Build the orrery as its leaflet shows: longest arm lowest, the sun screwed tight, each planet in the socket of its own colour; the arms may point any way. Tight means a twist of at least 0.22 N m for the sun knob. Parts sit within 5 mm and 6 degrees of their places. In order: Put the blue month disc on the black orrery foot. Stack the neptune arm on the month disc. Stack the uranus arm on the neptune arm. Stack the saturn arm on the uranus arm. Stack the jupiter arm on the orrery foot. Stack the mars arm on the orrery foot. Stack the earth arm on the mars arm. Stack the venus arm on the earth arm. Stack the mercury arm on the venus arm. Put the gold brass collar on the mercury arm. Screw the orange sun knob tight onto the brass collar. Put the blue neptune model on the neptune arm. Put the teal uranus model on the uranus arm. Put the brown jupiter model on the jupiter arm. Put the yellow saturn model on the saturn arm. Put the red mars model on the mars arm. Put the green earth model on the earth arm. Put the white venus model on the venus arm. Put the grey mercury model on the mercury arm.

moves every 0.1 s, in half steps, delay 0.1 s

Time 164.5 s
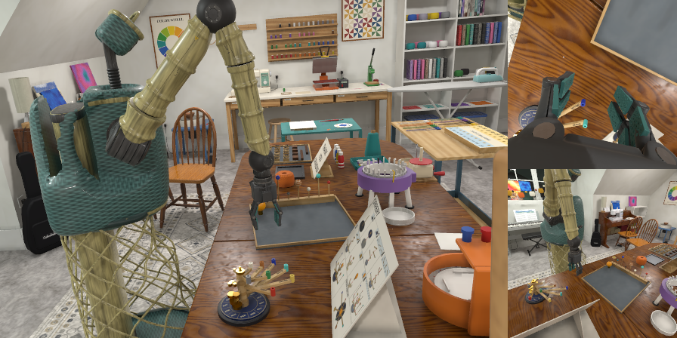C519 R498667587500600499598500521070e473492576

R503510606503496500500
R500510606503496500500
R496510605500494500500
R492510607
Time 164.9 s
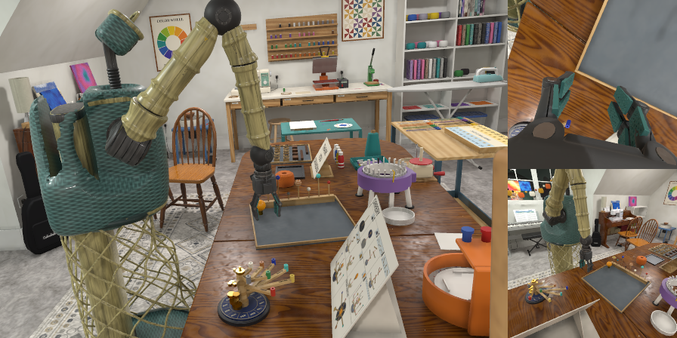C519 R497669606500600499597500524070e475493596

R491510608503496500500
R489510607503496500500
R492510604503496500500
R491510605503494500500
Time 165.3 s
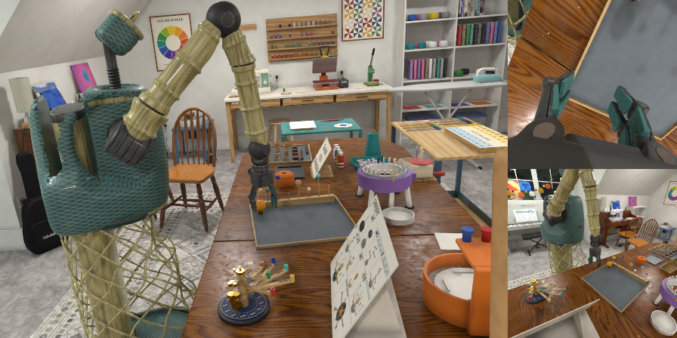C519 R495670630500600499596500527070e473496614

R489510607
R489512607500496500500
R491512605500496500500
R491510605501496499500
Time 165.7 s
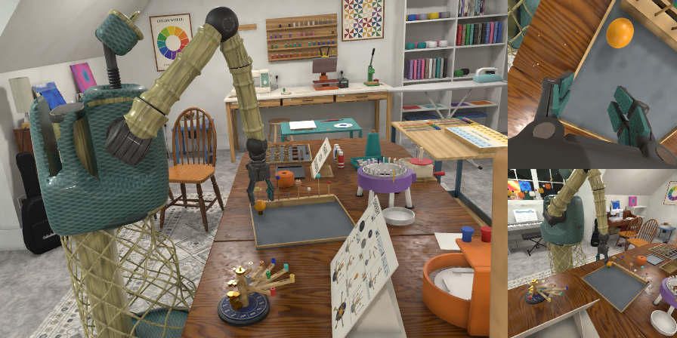C519 R493673653500600499595500530070e470499631

R490512600503496500500
R490516591501496501500
R495528568501496501500
R496542543
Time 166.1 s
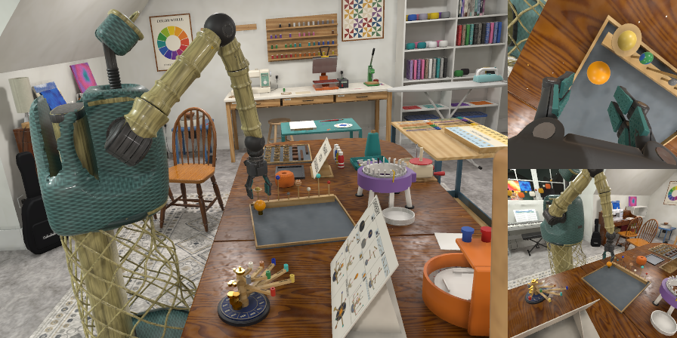C519 R491676672500600499595501533070e468504643

R497540521
R500528508501500499500
R500514500
hold
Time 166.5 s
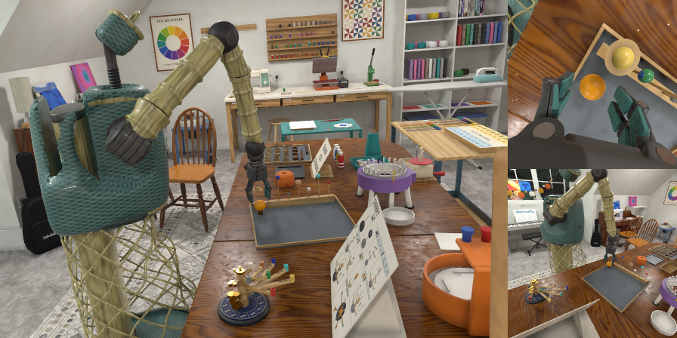C519 R490682675500600500594500533070e470510648

hold
R500502500
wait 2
R500514500
R503528500
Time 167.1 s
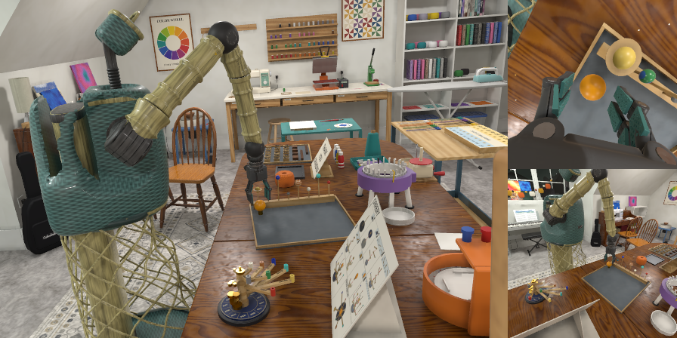C519 R490682675500600500594500533070e470510648

R503536500
R501538501
R500532500
R500524500
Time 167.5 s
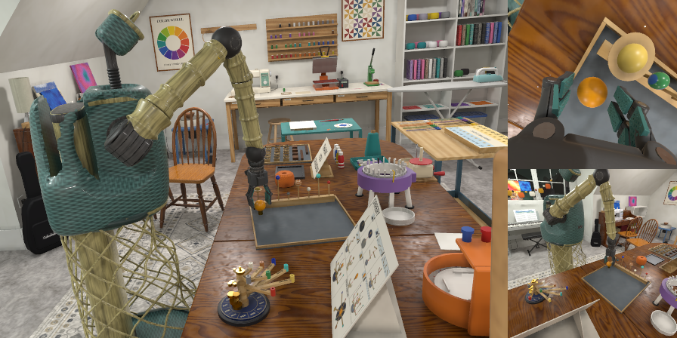C519 R491690675500600500594500533070e473517652

R500514500
hold
hold
R499502499500500500460
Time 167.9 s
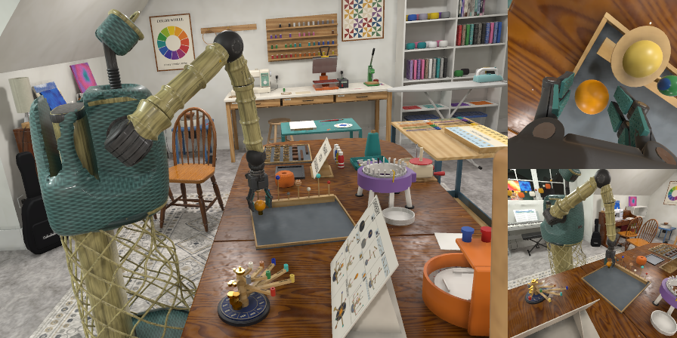C519 R491692675500600500594500533070e473518652

R500502500500500500460
R500502500500500500460
hold
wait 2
R499502501500500500460
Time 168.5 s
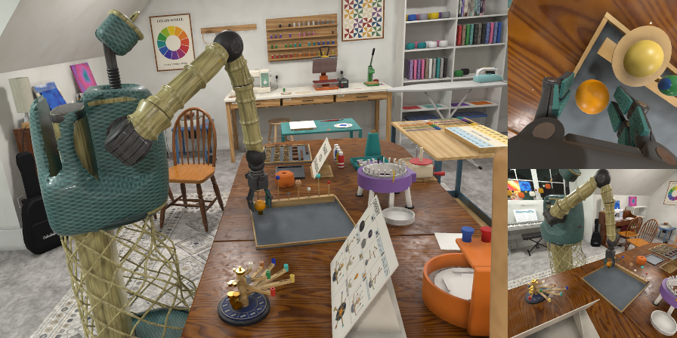C519 R491692675500600500594500533056e473518652

R499502501500500500460
R500502500500500500490
R500502500500500500490
R500502500500500500490
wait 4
R500490500
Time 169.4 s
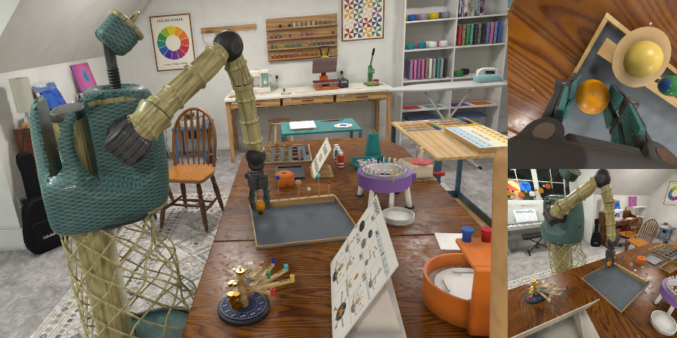C519 R491692675500600500594500533049e473518653

R500476497
R499462489500498500500
R502456474500496500500
R506464449500492500500
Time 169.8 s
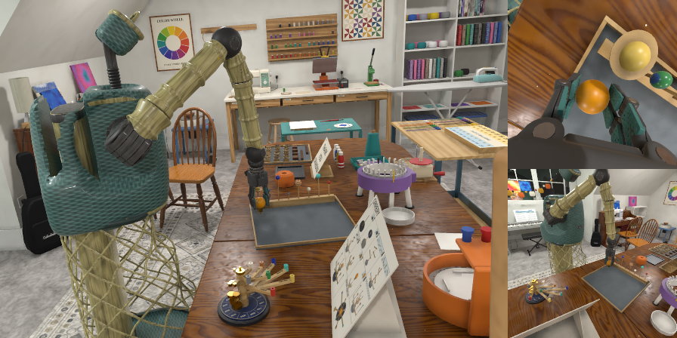C519 R491686673500600500594500534049e471511647

R509476425500488500500
R509482408500488500500
R510482400499486501500
R510480398499486501500
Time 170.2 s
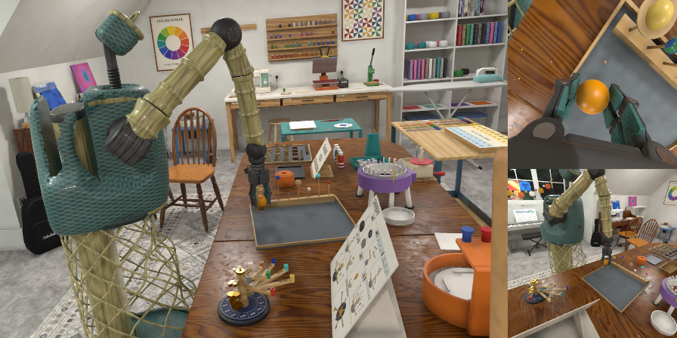C519 R493680656500600500591499542049e475505633

R511480396500486500500
R511480396500486500500
R511480396497486500500
R511480396497484500500
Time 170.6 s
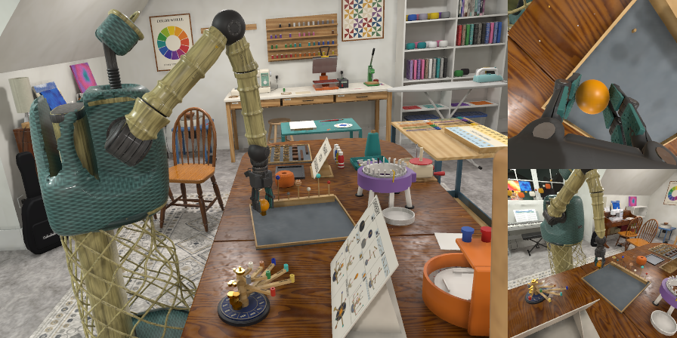C519 R496675631500600501585500553049e478500613

R510480398497484500500
R510480398499486499500
R510480398500486500500
R510480398499486501500
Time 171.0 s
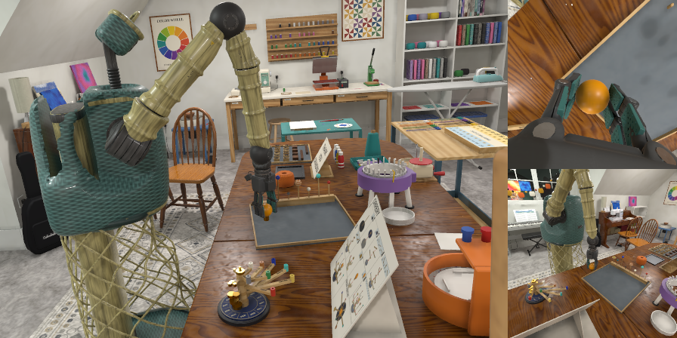C519 R498670608500600501578499562049e477495590

R508480396497486500500
R502480397499486499500e468480395
R498478398499484499500e461482391
R493478398497484500500e453484389
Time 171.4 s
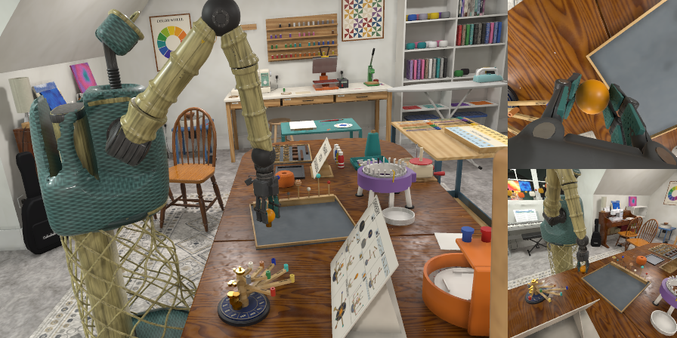C519 R499665585500600501571499571049e472492565

R486478397497486500500e444486386
R480480398499486501500e436486390
R474478401499486501500e429488394
R467478402497486500500e419490399
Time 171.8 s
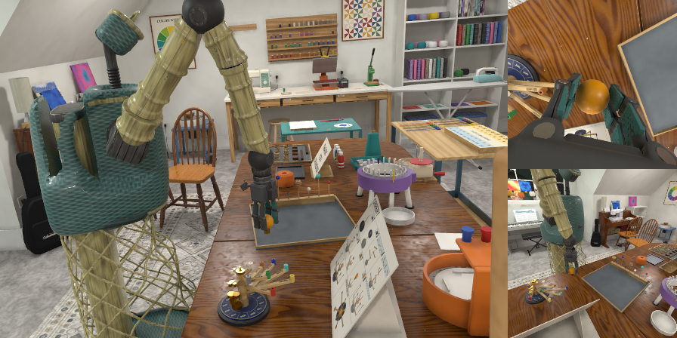C519 R495660563500600501562499578049e459490540

R463478404499484499500
R456480406499486499500
R452480407497486500500e419480455
R451480409496486502500e430470488
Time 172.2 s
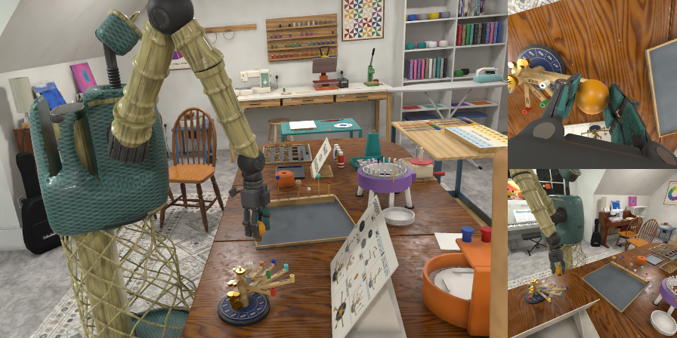C519 R487657545501600501554498584049e440489522

R451478412496486502500e435470497
R451478414499488501500e448466515
R454482417499488501500e469464537
R464488432497490500500e485474535
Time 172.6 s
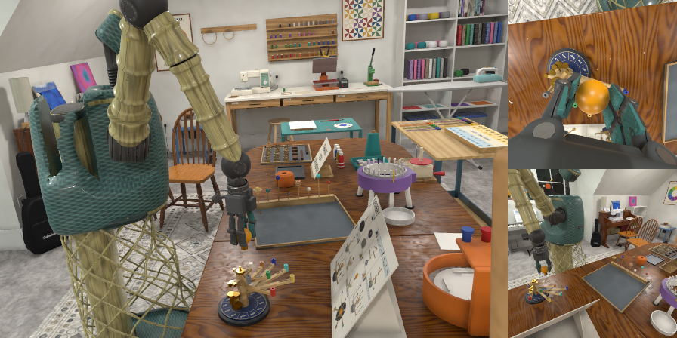C519 R476652526500600501545499589049e430483523

R475494453497492500500e493484523
R486504471e502494513
R494514486e506504500
R498512496
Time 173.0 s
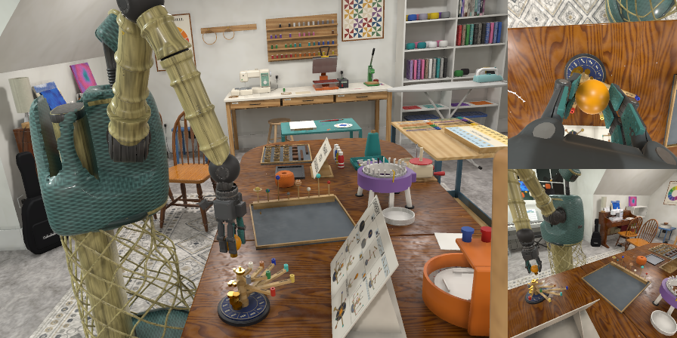C519 R471652516500600500541500591049e430482524

hold
hold
hold
hold
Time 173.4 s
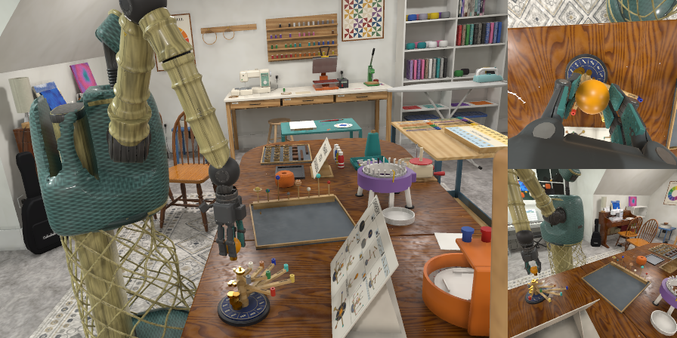C519 R471653516500600500541500591049e431482524

hold
hold
hold
hold
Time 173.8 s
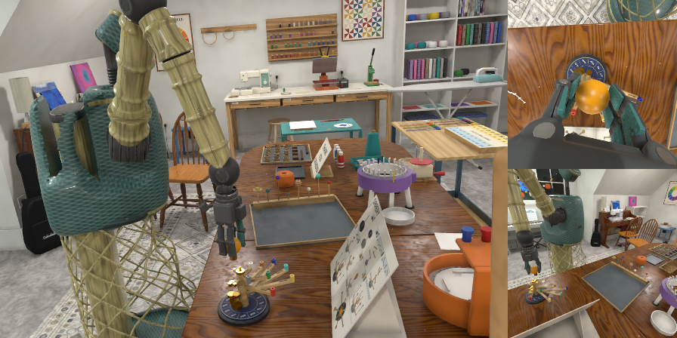C519 R471653516500600500541500591049e431482524

hold
hold
R508502491
R515504481
R519508474
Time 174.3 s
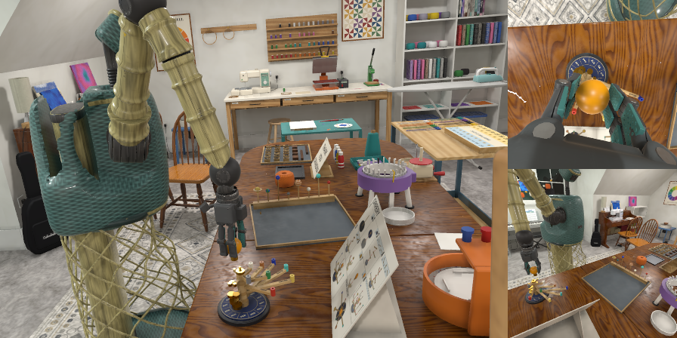C519 R473653514500600500541500591049e430483523

R520510472
R513512482
R504516496
R501518501
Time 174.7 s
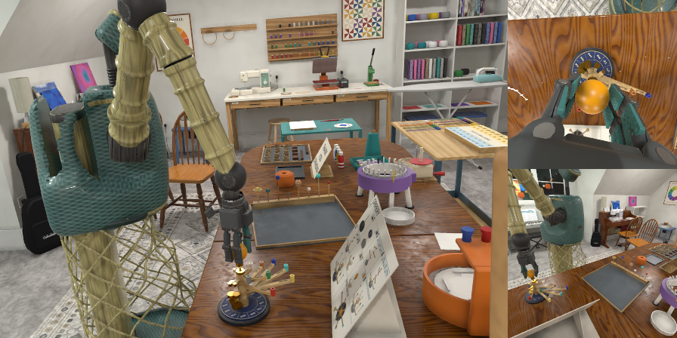C519 R475656510500600500541500591049e432486519

R501514501
R500508500
hold
hold
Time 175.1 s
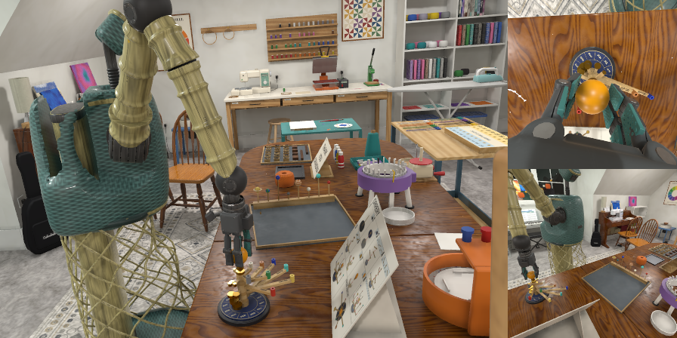C519 R476658510500600500541500591049e434488519

hold
R499504501
R500508500500506500500
R500506500500546500500
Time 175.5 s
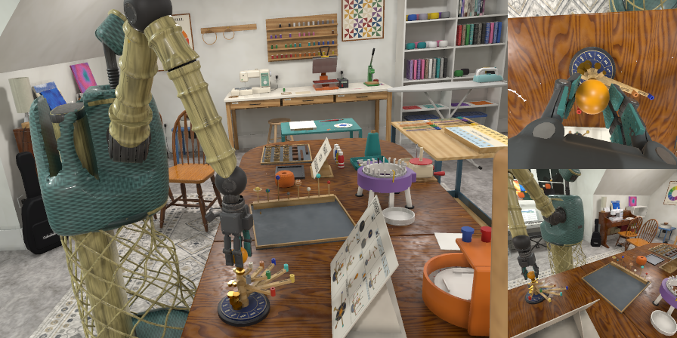C519 R475658510500600500546500589049e435488519

R501504501500588500500
R501504501500608500500
R501504501501612499500e533492544
R501504501501612499500
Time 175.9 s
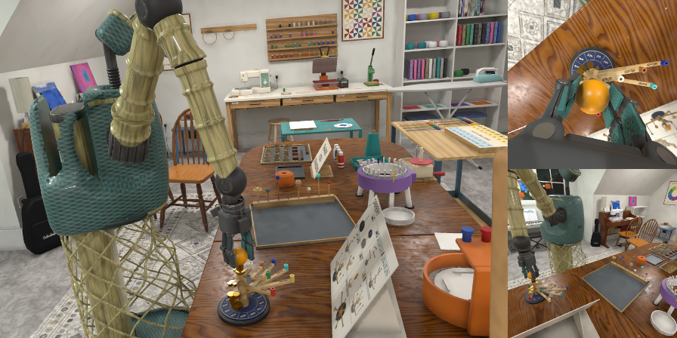C519 R475658510500600500592500539049e442487527

R501502501500612500500
R501502501500612500500
R501502501500612500500
R501502501500612500500
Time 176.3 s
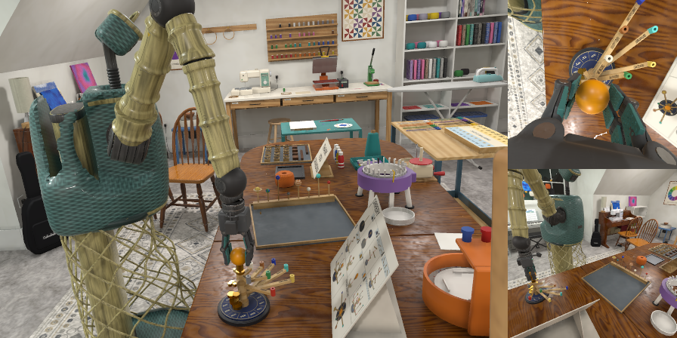C519 R475658510500600500590500457049e449486534

R501502501500610500500e533500544
R501502501500610500500
R503502503500612500500
R503502503500612500500
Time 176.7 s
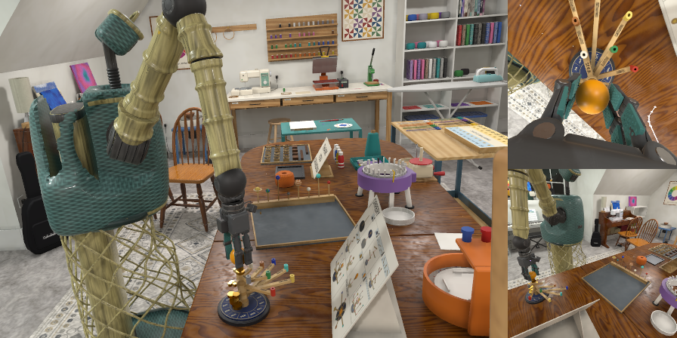C519 R475658510500600500529500404049e455487542

R503502503501610501500e545508560
R503502503501610501500
R503502503503610500500e554518571
R503502500503610500500
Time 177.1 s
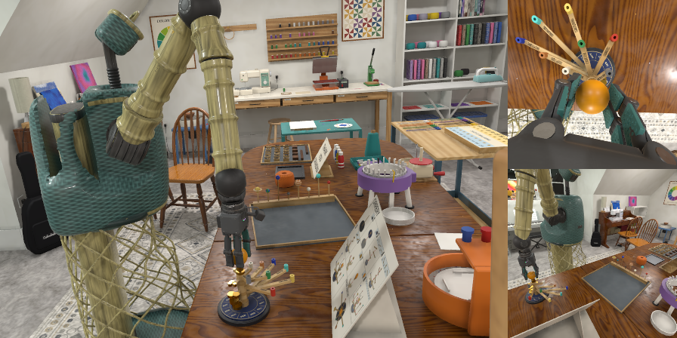C519 R475658510500600499448500415049e466490555

R503502500503610500500
R504502501501610499500
R503502500501610499500
R503502500501610499500e554544577
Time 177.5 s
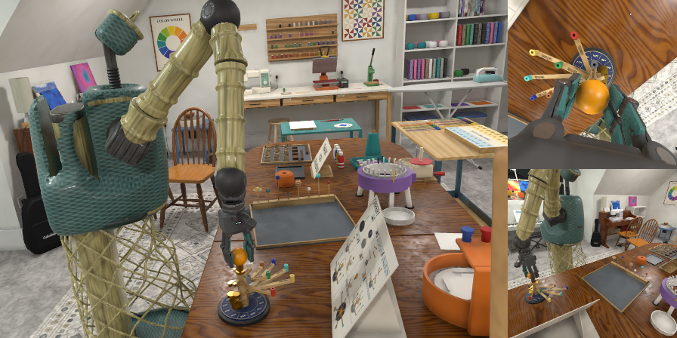C519 R475658510500600500402500481049e478497570

R501502501501610499500
R503502503500610500500
R501502501500610500500e539544561
R501502501500608500500
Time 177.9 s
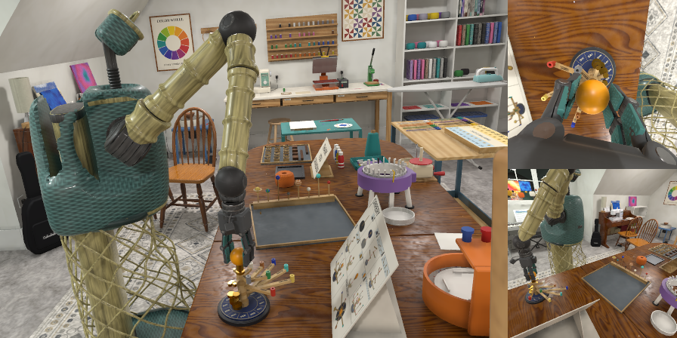C519 R475658510500600500420500560049e488507584

R501502501500606500500e529540548
R501502501500606500500
R501502501501602501500e522534539
R501502501500568500500
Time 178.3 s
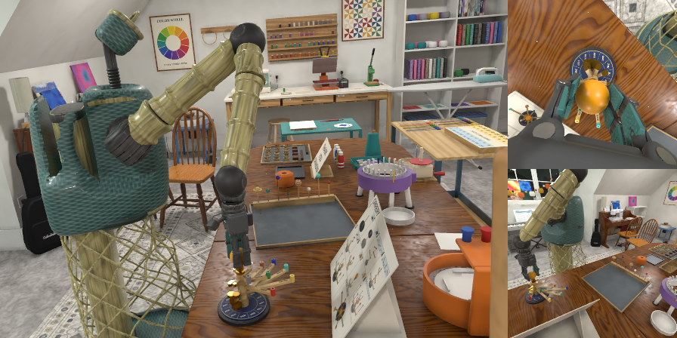C519 R475659510500600500487500599049e494515592

R503502503500528500500
hold
hold
R501502501500498500513
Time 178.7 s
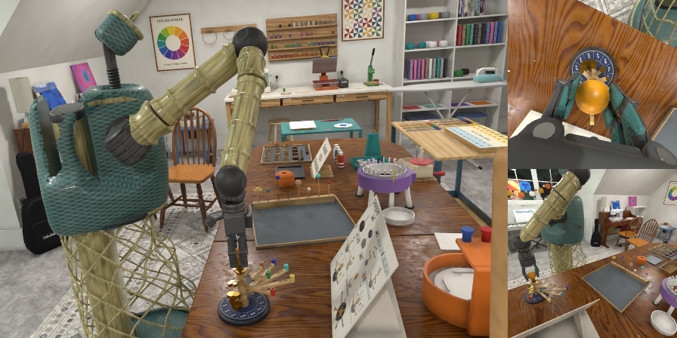C519 R475659510500600499500501600049e495517594

hold
hold
hold
R499500501501496501500
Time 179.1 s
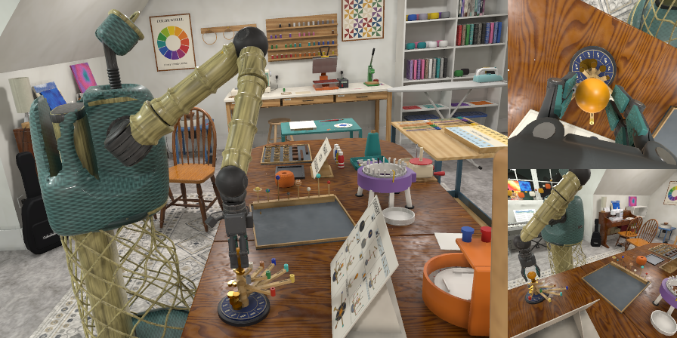C519 R476659510500600499500501600062e495517594

R499500501500464500500e493488493
R500502500500422500500
R499502499500400500500e476464470
R500502500500396500500
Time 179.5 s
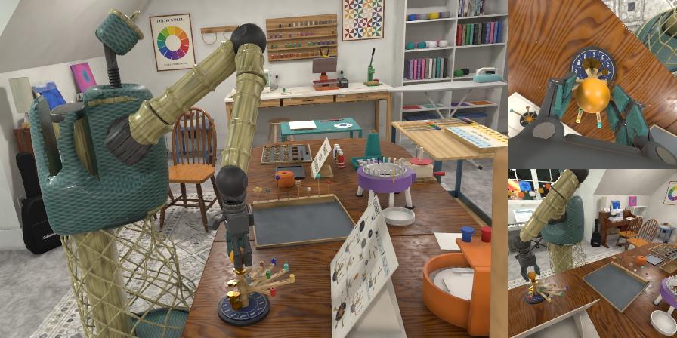C519 R476659510500600500444500583062e492512589

R499502501500394500500e470460465
R499500501499390499500
R499500501499390499500e460454455
R497502500500390500500
